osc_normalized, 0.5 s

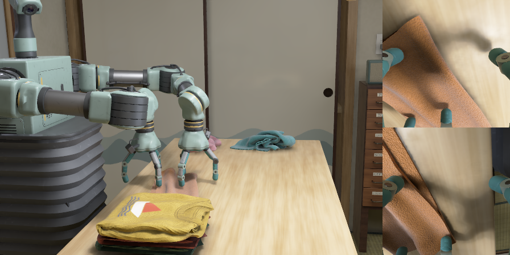R 367 66 848, 1 0 -100, -72 70 -1, 119, tips 0 -67 147, 59 34 146, -59 34 146. L 511 87 849, -3 0 -100, 99 17 -3, 120, tips 0 68 147, 59 -34 147, -59 -34 147. Base. Camera 779 -1281 1290, -19 96 -20, 98 19 -3

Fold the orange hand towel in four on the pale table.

[0.000, 0.000, -0.051, 0.000, 0.000, 0.000, -0.68, 0.000, 0.000, 0.000, 0.000, 0.000, 0.000, 0.000, 0.000, 0.000, 0.000, 0.000, 0.000, 0.000, 0.000, 0.000, -0.69, 0.000, 0.000, 0.000, 0.000, 0.000, 0.000, 0.000, 0.000, 0.000, 0.000, 0.000, 0.000]
